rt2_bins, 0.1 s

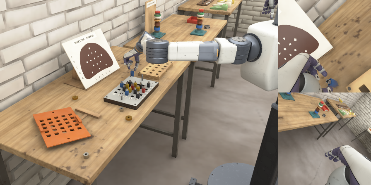R 398 -340 328, 0 0 -100, 88 -48 0, 96, tips 15 -12 123, 21 106 124, 4 106 125, -13 107 122, -28 104 102. L 601 466 58, 0 0 -100, -85 -53 0, 13, tips 15 -27 124, 16 -67 125, 6 -43 74, -10 -40 66, -21 -39 59. Base. Camera -732 1107 726, 77 -40 -49, -46 -89 0

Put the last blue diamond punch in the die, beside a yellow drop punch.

0 128 128 128 128 128 128 0 128 128 128 128 128 128 128 128 128 128 128 128 128 128 128 128 128 125 128 128 128 219 128 128 128 128 128 128 128 128 128 128 128 128 128 128 128 128 128 128
